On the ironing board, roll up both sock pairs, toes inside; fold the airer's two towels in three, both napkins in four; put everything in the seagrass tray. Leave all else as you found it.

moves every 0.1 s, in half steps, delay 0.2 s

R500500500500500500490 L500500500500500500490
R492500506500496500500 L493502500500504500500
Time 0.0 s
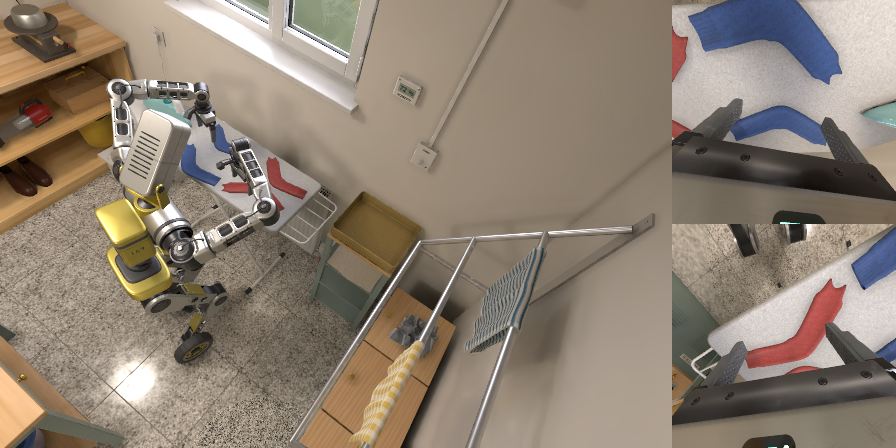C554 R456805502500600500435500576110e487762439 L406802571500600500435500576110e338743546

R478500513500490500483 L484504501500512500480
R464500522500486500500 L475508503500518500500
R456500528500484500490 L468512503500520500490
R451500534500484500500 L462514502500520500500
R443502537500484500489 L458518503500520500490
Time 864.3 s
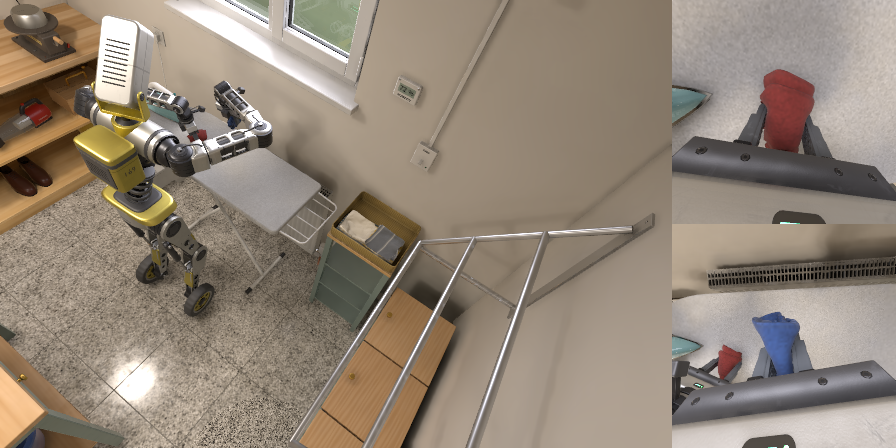C554 R435793587513595528592500460019e473742514 L386833591518598510551500414045e305777597

hold
L500500500500500500497
hold
L500500500500500500497
hold
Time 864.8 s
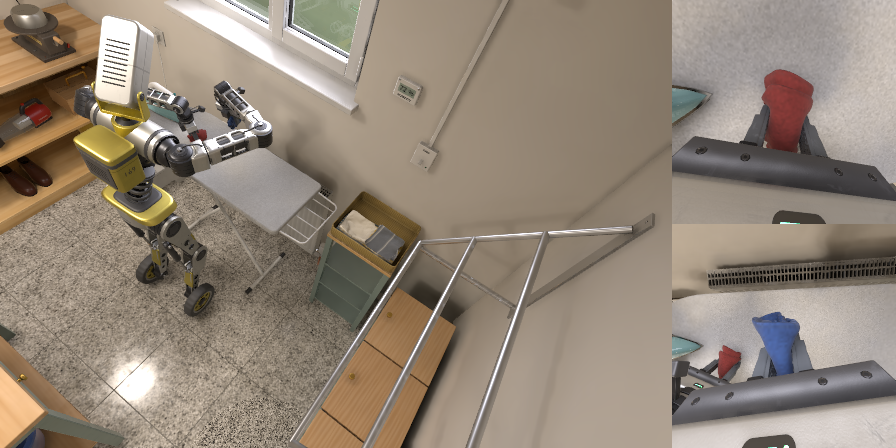C554 R435793587513595528592500460019e473742514 L386833591518598510551500414037e305777597

L500500500500500500497
hold
hold
hold
L500502500500500500497
L500502500500500500508
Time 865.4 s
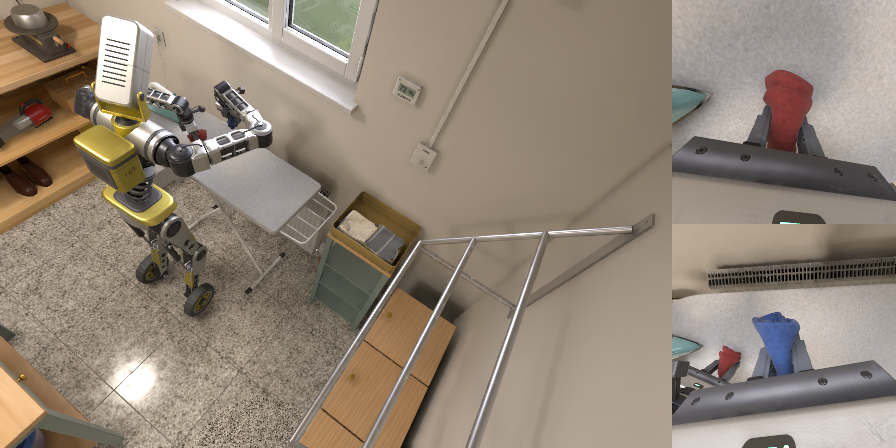C554 R435793587513595528592500460019e473742514 L386833591518598510551500414032e305777597

L500500500500500500497
hold
hold
L500500500500500500497
hold
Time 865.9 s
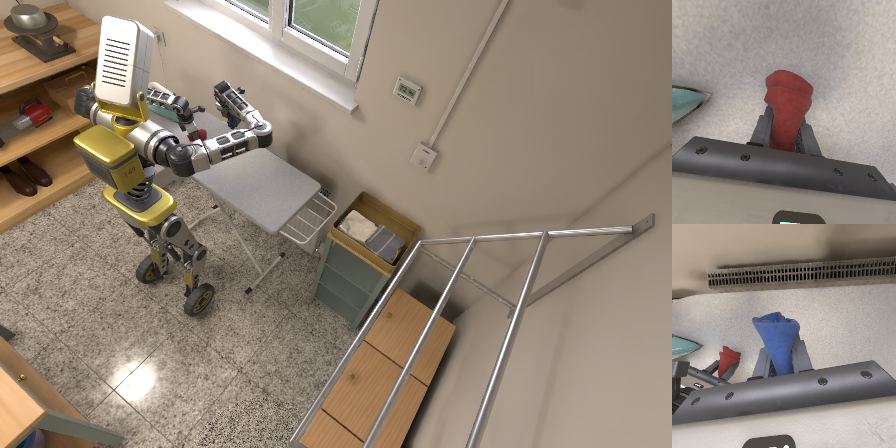C554 R435793587513595528592500460019e473742514 L386833591518598510551500414028e305777597

hold
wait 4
L498492501
L498484501
L497476502
L497472502
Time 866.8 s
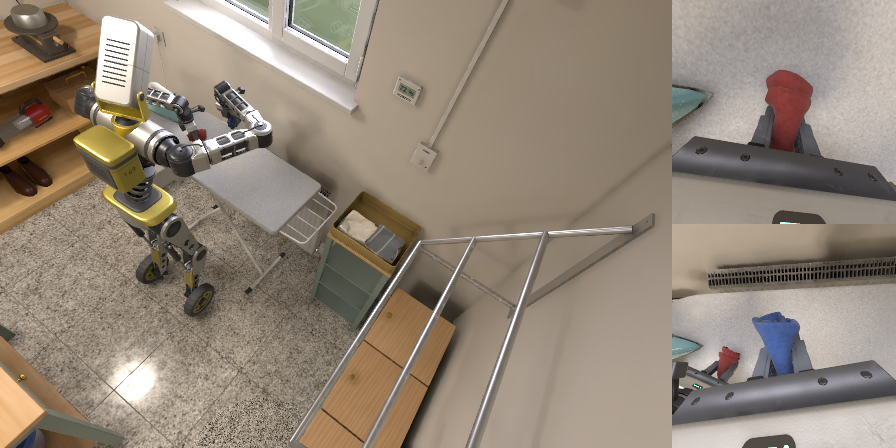C554 R435793587513595528592500460019e473742514 L386831591518598510551500414026e305777597

L497466502501496502500
L497462502502494499500
L497460502502490499500
L495458506502486499500
L493456507502484499500e499476508
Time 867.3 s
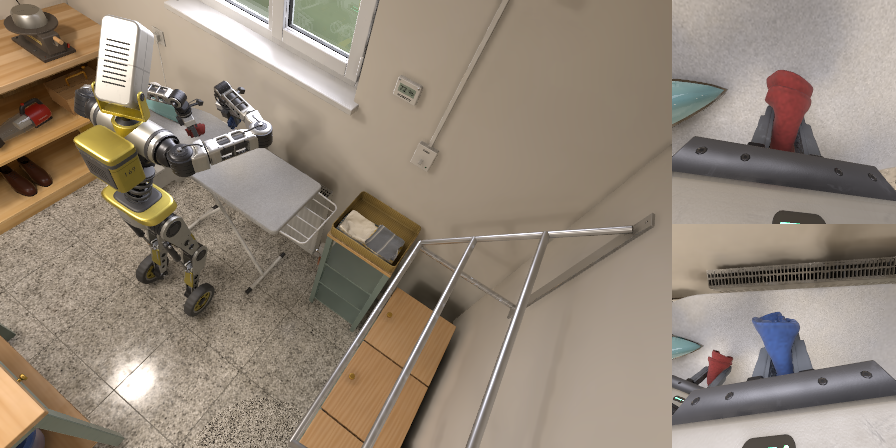C554 R435793587513595528592500460019e473742514 L385823591518598512554500416026e305773598

L494454509502484499500
L492452510502484499500
L494452512502484499497
L495452513503482498496
L496452515503484498500
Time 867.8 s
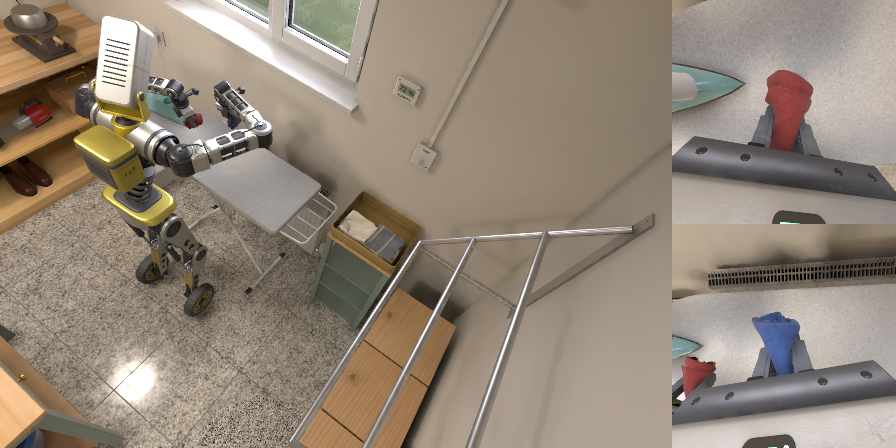C554 R435793587513595528592500460019e473742514 L384811594517597516565501424026e304768600

L495452518502484499500
L498454521502484499500
L502456523502484499500
L503458525502484499500
L504462527503482498500
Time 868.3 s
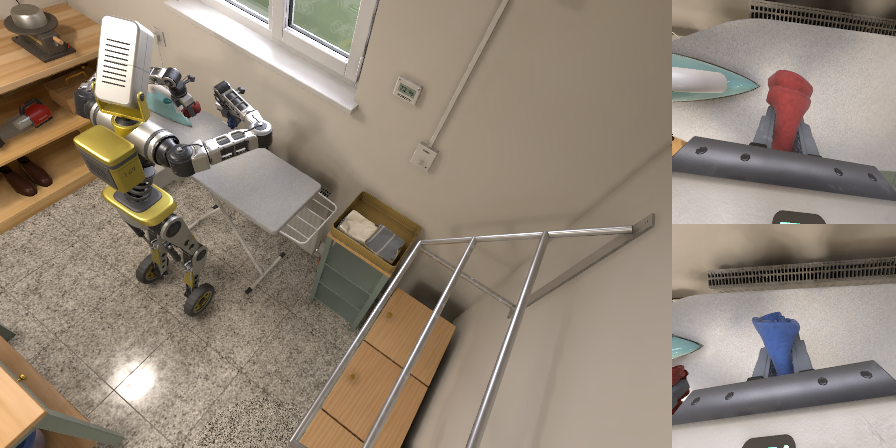C554 R435793587513595528592500460019e473742514 L383798598516597520576501435023e305763601

L507468527503482498500
L512472528503484498500
L517476527500484497500
L517480525500484497500e518474505
L516486523503484498500e511468505
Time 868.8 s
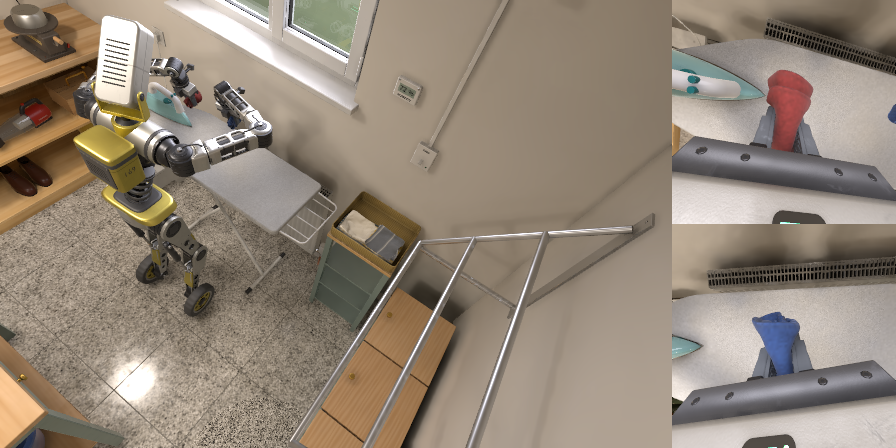C554 R435793587513595528592500460019e473742514 L385789605515596525585501447023e308758603

L514488520503484498500
L513492515502484499500
L509496509502490499500
hold
hold
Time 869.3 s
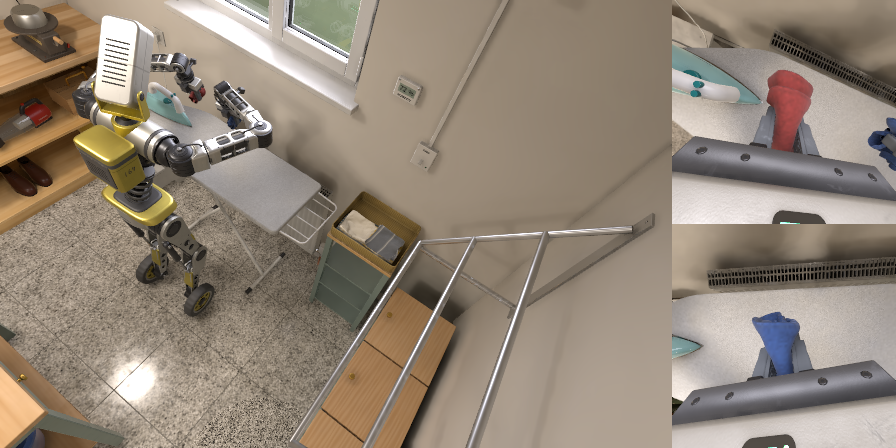C554 R435793587513595528592500460019e473741514 L388786611512595528592500460023e312753604

hold
hold
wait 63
B499500503
B497500509
B496500516
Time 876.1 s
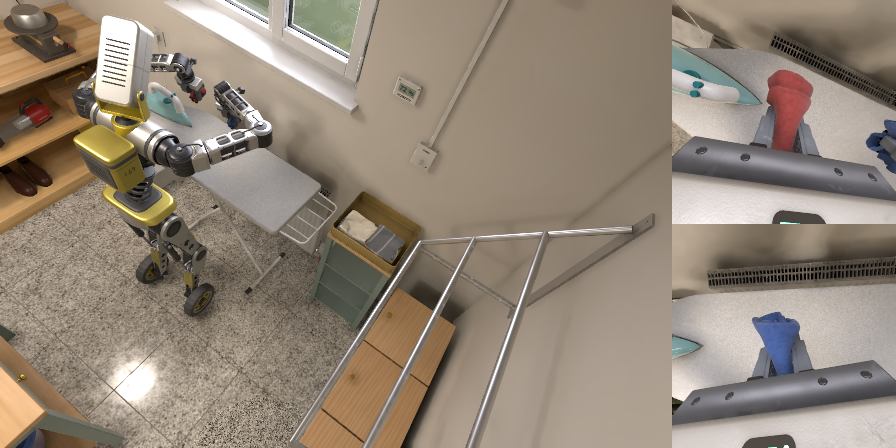C554 R435793587513595528592500460019e473741514 L389786611513595529592500461023e313753604

B494500524
R498500501500498500500 L498500501 B493500531
B491500537
L497500500 B490499543
B488499549
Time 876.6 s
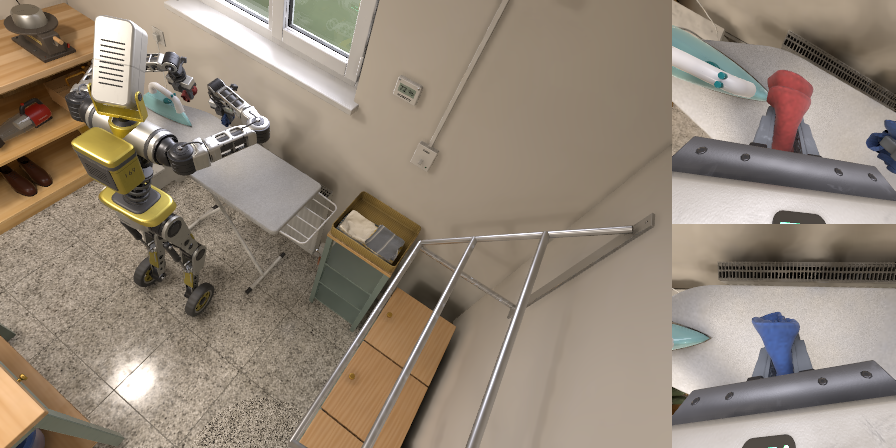C554 R426793590510595529595500469019e470741520 L377786611510595530595500468023e304753598

B487499555
R497500500 L498500501500498500500 B486499561
B485499566
B483499570
B482499574
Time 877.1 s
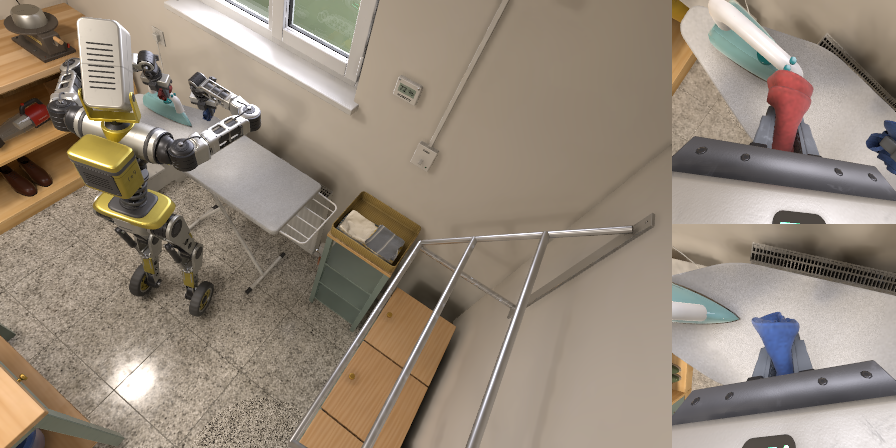C554 R402793596504595531599500488019e460741535 L350786606504595531599500488023e282753580

B482499577
L499500498 B482499580
B481499583
B480498585
B479498586
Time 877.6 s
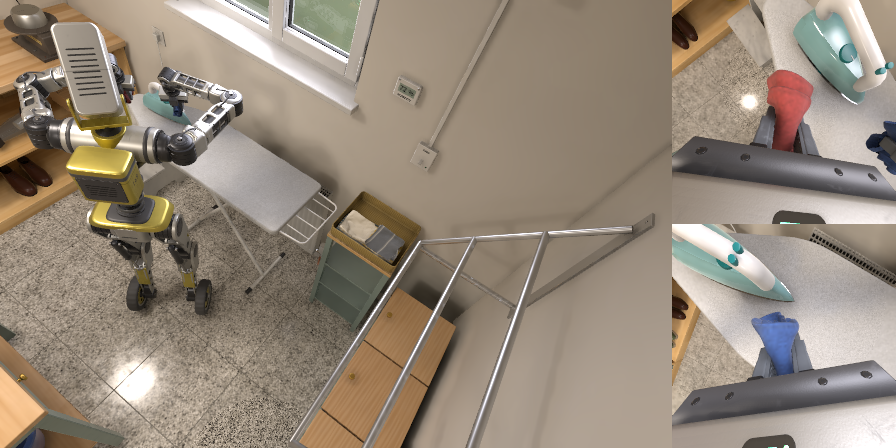C554 R366793595495595530599500516019e440742553 L314786591495595531599500517023e256753548

B479498586
B480499586
B480499585
R498500501 B480498584
B480498583
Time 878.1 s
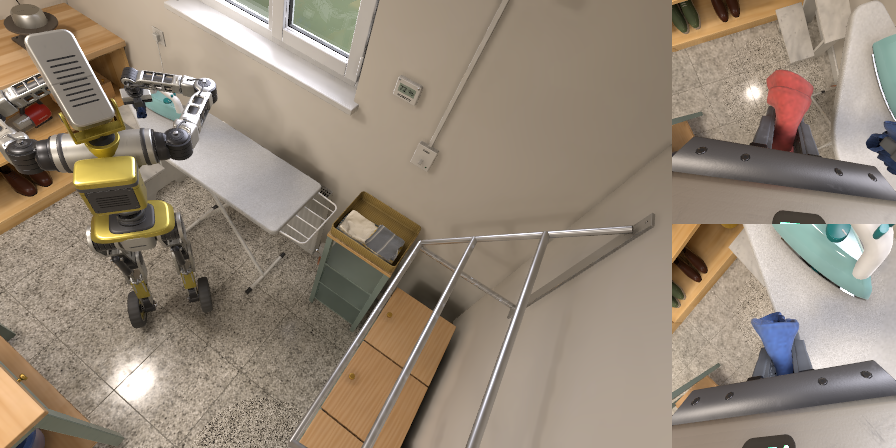C554 R329793583486595527589500546018e412742566 L281786562486595528588500547023e239753503

B481498581
B482499577
B483499573
B484499570
B485499566
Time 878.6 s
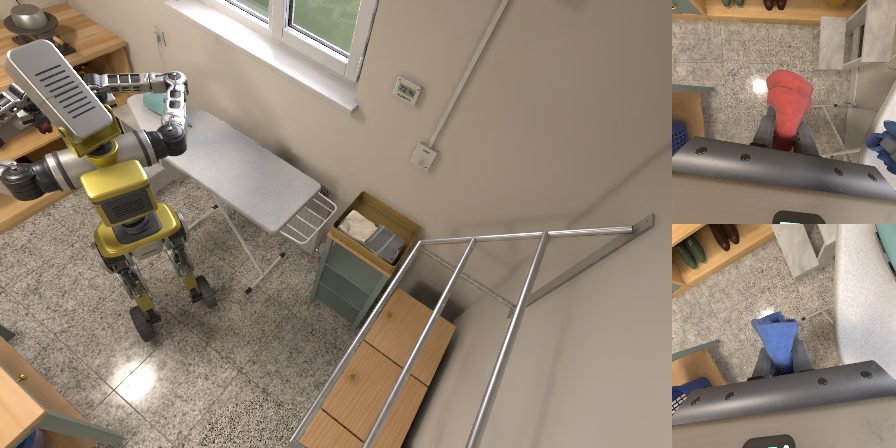C554 R299793561479595522571500571018e383742569 L259786527478595522571500571023e237753458

R503500500 B486499560
L501500502 B487499554
B488500549
B490500543
B492500537
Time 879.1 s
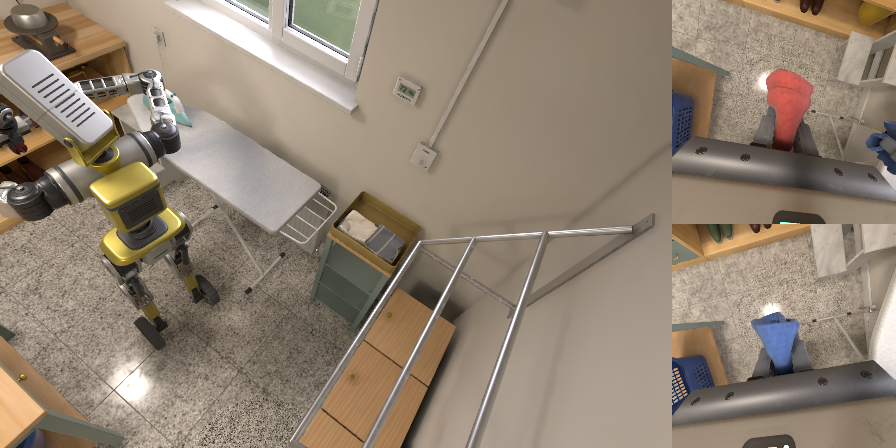C554 R282793539474595517553500585018e361742566 L251786497474595517553500585023e245753423

B493500530
R501500502 B494500523
L501498502 B496500516
R501500502 B498500509
L500500503 B498500503
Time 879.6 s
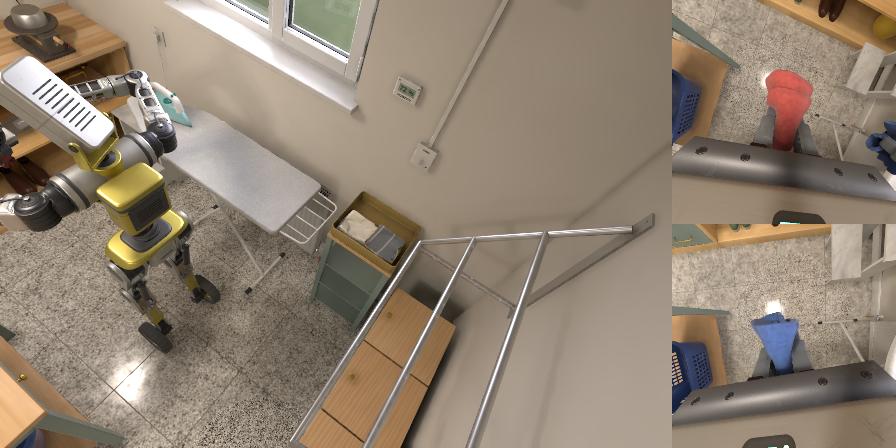C554 R275793526472595514543500590018e349742562 L249786481472595514543500590023e253753406

R500500503 B493500500
B485500500
B476500500
B468500500
B460500500
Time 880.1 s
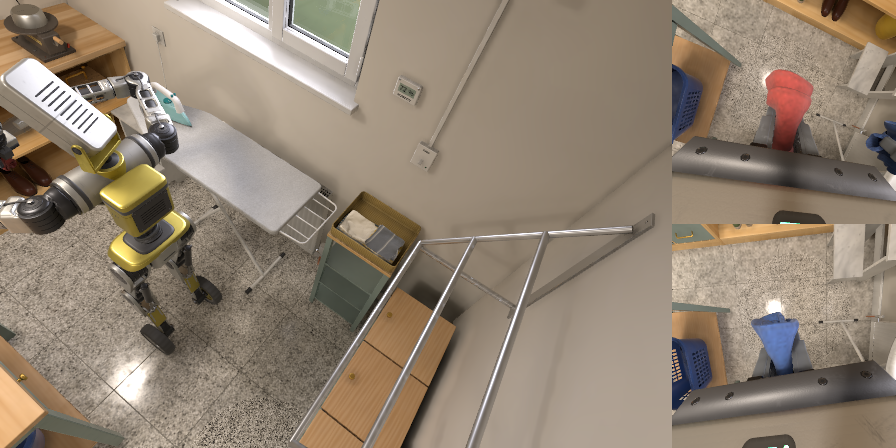C554 R278793524472595513542500591018e350742560 L252786478472595513542500591023e256753402

B453500500
B447500500
B441500500
B437500500
B433500500
